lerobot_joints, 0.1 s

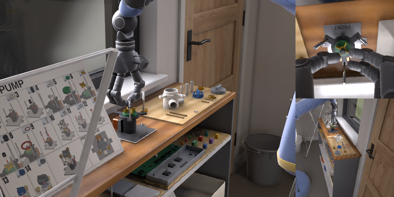R joints 120 0 -109 99 -67 26 105, 649 211 966, 0 -1 -100, 9 100 -1, 15, tips 0 -20 163, 15 17 160, -15 17 160. Torso joints 578. Camera -174 1274 1427, 54 -78 -32, -82 -57 0
{"j1.pos": 119.8, "j2.pos": -0.3, "j3.pos": -108.7, "j4.pos": 99.2, "j5.pos": -67.0, "j6.pos": 26.4, "j7.pos": 105.1, "grip.pos": 10, "thumb_x.pos": 0.0, "thumb_y.pos": -20.4, "thumb_z.pos": 162.6, "index_x.pos": 15.2, "index_y.pos": 17.3, "index_z.pos": 160.0, "middle_x.pos": -15.2, "middle_y.pos": 17.3, "middle_z.pos": 159.9, "t1.pos": 577.6}

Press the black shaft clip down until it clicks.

{"j1.pos": 119.2, "j2.pos": 0.0, "j3.pos": -109.0, "j4.pos": 99.6, "j5.pos": -66.7, "j6.pos": 25.7, "j7.pos": 105.1, "grip.pos": 10, "thumb_x.pos": 0.0, "thumb_y.pos": -20.4, "thumb_z.pos": 161.1, "index_x.pos": 15.2, "index_y.pos": 17.2, "index_z.pos": 159.9, "middle_x.pos": -15.2, "middle_y.pos": 16.9, "middle_z.pos": 160.1, "t1.pos": 577.8}
